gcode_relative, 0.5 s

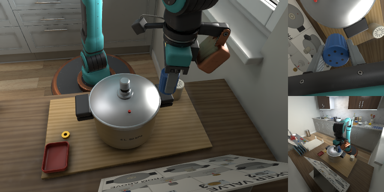R 777 -14 265, -1 -1 -100, -85 53 0, 45. Camera 1046 -265 614, -55 37 -75, 50 86 6

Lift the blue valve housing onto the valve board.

G91 G1 X37.7 Y34.9 Z-102.8 A-0.1 B0.2 C19.3 S41.4
